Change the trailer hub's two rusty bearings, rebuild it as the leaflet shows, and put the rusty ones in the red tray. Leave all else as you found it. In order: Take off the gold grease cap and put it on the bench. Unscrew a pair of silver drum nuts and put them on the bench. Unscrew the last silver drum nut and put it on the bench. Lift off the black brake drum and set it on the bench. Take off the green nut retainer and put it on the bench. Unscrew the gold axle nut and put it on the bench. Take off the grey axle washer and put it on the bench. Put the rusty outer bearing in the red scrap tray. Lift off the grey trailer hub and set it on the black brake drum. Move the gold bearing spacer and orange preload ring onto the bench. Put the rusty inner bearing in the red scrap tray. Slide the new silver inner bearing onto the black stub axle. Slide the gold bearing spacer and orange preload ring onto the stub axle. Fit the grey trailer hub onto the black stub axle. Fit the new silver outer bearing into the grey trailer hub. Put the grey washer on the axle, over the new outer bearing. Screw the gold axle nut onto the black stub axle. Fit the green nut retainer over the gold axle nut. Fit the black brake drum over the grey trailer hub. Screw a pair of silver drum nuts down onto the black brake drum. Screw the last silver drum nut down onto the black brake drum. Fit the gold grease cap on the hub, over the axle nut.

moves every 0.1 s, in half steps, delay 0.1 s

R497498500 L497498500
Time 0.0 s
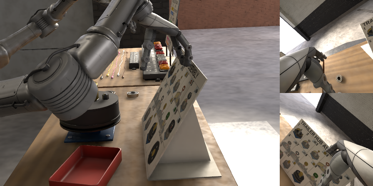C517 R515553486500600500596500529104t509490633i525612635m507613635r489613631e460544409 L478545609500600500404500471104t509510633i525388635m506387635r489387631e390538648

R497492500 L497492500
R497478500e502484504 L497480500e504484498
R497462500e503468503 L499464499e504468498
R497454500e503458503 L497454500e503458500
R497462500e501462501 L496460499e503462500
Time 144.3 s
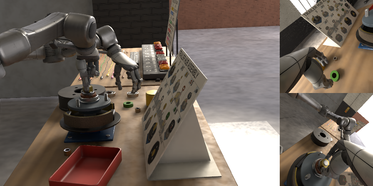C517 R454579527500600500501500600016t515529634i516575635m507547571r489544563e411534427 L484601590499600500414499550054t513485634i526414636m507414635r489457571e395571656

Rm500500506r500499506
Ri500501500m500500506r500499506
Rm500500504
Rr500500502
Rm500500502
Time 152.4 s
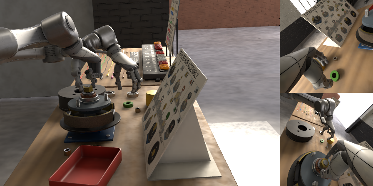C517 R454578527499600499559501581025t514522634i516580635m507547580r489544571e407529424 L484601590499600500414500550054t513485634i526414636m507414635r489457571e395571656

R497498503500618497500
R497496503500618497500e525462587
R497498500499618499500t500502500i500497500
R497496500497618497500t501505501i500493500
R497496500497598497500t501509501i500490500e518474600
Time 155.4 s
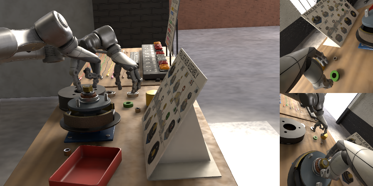C517 R454578527499600500584501555024t514523634i517580636m507547577r490544568e407528425 L484601590499600500414499550054t513485634i526414636m507414635r489457571e395571656

R497496503500620497500t500502500i499498500m500500503r500500502
R497498503499618499500t501505500i500495500
R497498500496616499500i500492500e523466615
R499498499496582499500t501504500i500494500
R497496500497538497500t500499500i500495500
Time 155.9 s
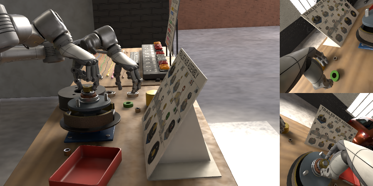C517 R454578527499600501590501457018t515526634i516574636m507547581r490544571e414520447 L484601590499600500414499550054t513485634i526414636m507414635r489457571e395571656

R497498497499512499500t500502499i500497499
R497498494499502499500t500507499i501492498m500500498r500500499
R497498497499464501500t501510498i502490497m500500496r500500497
R497498500499418501500t500510498i501491498
R497498497500388500500t500509498i501489498m500500497r500500497e482534397
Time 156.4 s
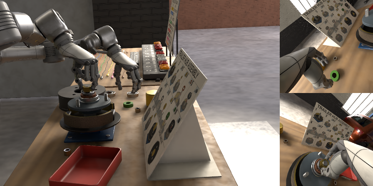C517 R454578527499600500593501464014t515529634i517572635m507547578r490544569e414519450 L484601590499600500414500550054t513485634i526414636m507414635r489457571e395571656

R497498497501382499500t500510498i501488497m500500497r500500497
R497498497503380500500t501512497i502486496m500500497r500500497
R497498497503382500500t501513497i503485496m500500497r500500497e475538421
R497498497504384501500t500512497m500500497r500501497
R497498497504390501500t500512497i502486496m500500497r500501497
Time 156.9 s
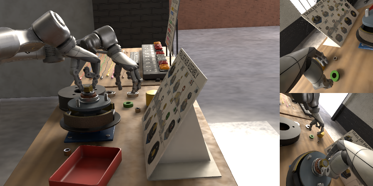C517 R454578527500600498579501562013t515530634i517572635m507547573r490544565e408528427 L484601590499600500414499550054t513485634i526414636m507414635r489457571e395571656

R497498497503392503500t500512497m500500497r500501497
R496498499501392501500t500511497m500500497
R496498499501410501500t500506499i501491498m500500499
R496496499503450503500t500501500i501499500m500500502r500500501
R496498499501482501500t500499500i501500500m500500502
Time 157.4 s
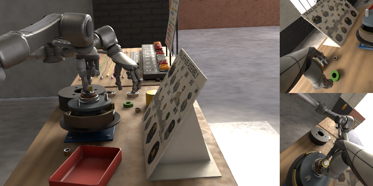C517 R454578527501600500504500600014t515530634i516572635m507547570r490545561e410536426 L484601590499600500414499550054t513485634i526414636m507414635r489457571e395571656

Ri501501500
Rt500499500r500500501
R497498497t500499500i500501500
Rt499496500i500504500
Rt499495500i500506500m500500504r500499504
Ri500504500m499500506r500499506
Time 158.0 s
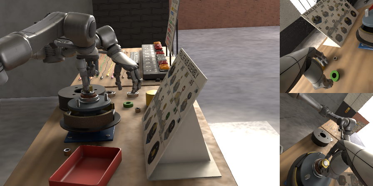C517 R454578527500600500500500600018t515527634i517576636m507547571r489545563e411537427 L484601590499600500414499550054t513485634i526414636m507414635r489457571e395571656

R499498499500502500500m499500506r500499506
R499498499500530500500m500500505r500500504
R499498499500572500500t500499500r500500503
R496498499500598500500m500500502
R494496500501606499500
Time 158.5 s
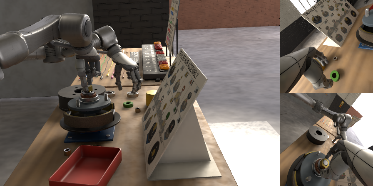C517 R454578527500600499523501597024t514523634i517580636m507547579r490544570e409534425 L484601590499600500414499550054t513485634i526414636m507414635r489457571e395571656

R497498500501608499500e495460514
R497498500501614499500
R497498500500616497500
R497498503500618497500
R497498503499618499500t500502500i499497500e527462605
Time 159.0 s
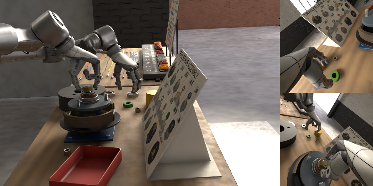C517 R454578527498600500593501536024t514523634i517580636m507547580r490544571e408524430 L484601590499600500414499550054t513485634i526414636m507414635r489457571e395571656

R499498501497620497500t501506500i500493499
R497496500496602499500t502509501i500494500
R497496500496560499500t501504500i500494500
Rt500498500i500496500
R498498496499506499500t500502499i500498499
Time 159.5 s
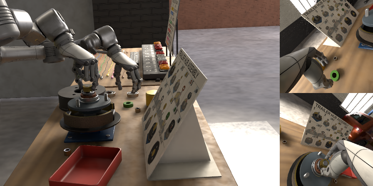C517 R454578528499600501587501451016t515528635i517574636m507547580r490544571e413517452 L484601590499600500414500550054t513485634i526414636m507414635r489457571e395571656

R497498497499486499500t501510498i501494498m500500499r500500499
R497498500500442500500t501515497i501489497m500500496r500500497e492510448
R499498499500402500500t501516496i501486496
R497496494500384500500t501514497m500500497r500500497
R498498496503380500500t501513497i502486497m500500497r500500497e478544396
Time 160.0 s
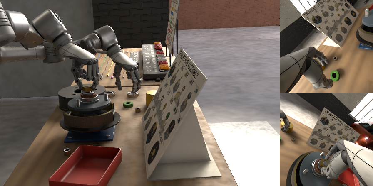C517 R454578528499600499598500482013t515530634i516572635m507547577r490544569e412519444 L484601590499600500414500550054t513485634i526414636m507414635r489457571e395571656

R497498497503380500500t500513497m500500497r500500497
R497496497503382500500t500513497m500500497r500500497
R498498496503386500500t500513496m500500497r500500497
R500498497504390501500t500512497m500500497r500501497
R499498499503392500500t500512497i502486496m500500497r500501497e523564505
